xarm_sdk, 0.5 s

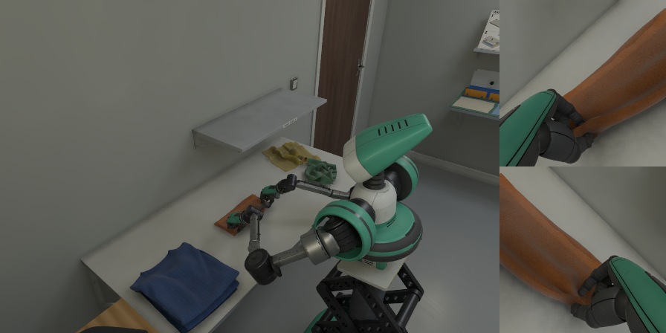R 596 -114 21, 13 0 -99, 98 13 13, 3, tips 16 35 125, 15 63 125, 6 44 75, -10 40 66, -21 39 60. L 589 122 19, 12 -1 -99, -99 6 -12, 0, tips 17 -41 123, 16 -60 125, 7 -44 68, -10 -40 61, -21 -40 55. Base. Camera -296 1048 1170, 55 -64 -53, -77 -64 -2
right.set_servo_cartesian([595.8, -114.3, 20.5, 172.6, 0.8, 97.4])
right.set_gripper_position(26)
right.move_thumb(15.8, 35.5, 125.5)
right.move_index(15.1, 63.1, 125.5)
right.move_middle(6.3, 43.7, 74.6)
right.move_ring(-9.9, 40.1, 66.4)
right.move_little(-21.4, 39.2, 59.7)
left.set_servo_cartesian([588.5, 122.1, 18.9, -172.8, -0.2, -93.6])
left.set_gripper_position(0)
left.move_thumb(17.2, -40.7, 122.7)
left.move_index(15.7, -59.6, 124.7)
left.move_middle(6.7, -43.5, 68.4)
left.move_ring(-9.8, -40.3, 60.5)
left.move_little(-20.7, -39.6, 54.8)
base.move(0.0, 0.0, 0.0)

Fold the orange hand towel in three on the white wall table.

right.set_servo_cartesian([595.8, -114.3, 11.9, 173.6, 0.8, 97.5])
right.set_gripper_position(0)
right.move_thumb(18.2, 63.9, 111.4)
right.move_index(20.3, 32.6, 112.5)
right.move_middle(6.4, 43.8, 69.0)
right.move_ring(-9.8, 40.1, 60.9)
right.move_little(-20.4, 39.7, 55.9)
left.set_servo_cartesian([588.3, 122.8, 12.6, -173.6, -0.1, -93.6])
left.move_thumb(18.3, -63.4, 111.9)
left.move_index(20.7, -33.6, 113.7)
left.move_middle(6.7, -43.6, 63.6)
left.move_ring(-9.7, -41.6, 56.7)
left.move_little(-21.1, -40.5, 51.8)
base.move(0.1, -0.1, 0.0)
